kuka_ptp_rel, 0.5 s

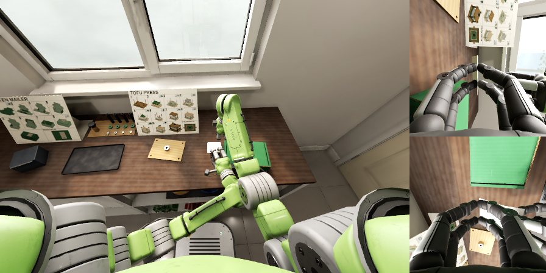R joints -14 -6 72 48 130 131 -34, 556 -90 191, 17 1 -98, -98 1 -17, 0, tips 18 -7 146, 18 6 146, -18 7 146, -18 -6 146. L joints -63 -11 26 84 81 99 42, 470 -57 162, 91 25 -33, 34 0 94, 0, tips 19 5 146, 18 -8 146, -18 -5 146, -18 6 146. Torso joints 763. Base. Head 0 54. Camera 105 -3 801, 59 0 -81, 0 -100 0

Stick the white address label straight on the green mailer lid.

R: PTP_REL {A1 -0.13, A2 -0.06, A3 0.07, A4 0.03, A5 -0.11, A6 0.06, A7 0.06}
L: PTP_REL {A1 0.00, A2 -0.17, A3 0.04, A4 0.18, A5 0.00, A6 0.00, A7 0.00}
SET_base({forward -0.9, left -101.7, turn_left -1.76})
